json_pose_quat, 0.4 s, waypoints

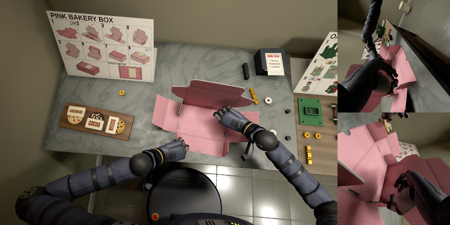R 499 -75 68, 59 6 -80, 19 96 20, 12, tips 18 28 106, 18 66 107, 6 44 74, -10 40 66, -21 39 60. L 340 119 92, 52 -7 -85, -2 100 -9, 2, tips 16 -42 121, 23 -59 124, 6 -58 123, -10 -40 64, -21 -39 58. Base. Camera 245 155 947, 26 1 -97, 10 -100 1
{"right": {"position": [0.499, -0.075, 0.068], "rotation": [0.307, 0.122, 0.941, 0.069], "gripper": 0.012, "thumb": [0.018, 0.028, 0.106], "index": [0.018, 0.066, 0.107], "middle": [0.006, 0.044, 0.074], "ring": [-0.010, 0.040, 0.066], "little": [-0.021, 0.039, 0.060]}, "left": {"position": [0.340, 0.119, 0.092], "rotation": [0.270, -0.023, 0.962, -0.043], "gripper": 0.002, "thumb": [0.016, -0.042, 0.121], "index": [0.023, -0.059, 0.124], "middle": [0.006, -0.058, 0.123], "ring": [-0.010, -0.040, 0.064], "little": [-0.021, -0.039, 0.058]}, "base": [0.000, 0.000, 0.000]}

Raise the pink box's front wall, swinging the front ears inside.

{"right": {"position": [0.500, -0.076, 0.063], "rotation": [0.305, 0.121, 0.942, 0.071], "gripper": 0.013, "thumb": [0.019, 0.027, 0.108], "index": [0.017, 0.066, 0.107], "little": [-0.022, 0.039, 0.060]}, "left": {"position": [0.338, 0.135, 0.090], "rotation": [0.299, 0.030, 0.953, -0.049], "gripper": 0.020, "thumb": [0.015, -0.029, 0.124], "index": [0.023, -0.064, 0.126], "middle": [0.006, -0.064, 0.126], "ring": [-0.010, -0.040, 0.066], "little": [-0.021, -0.039, 0.060]}}
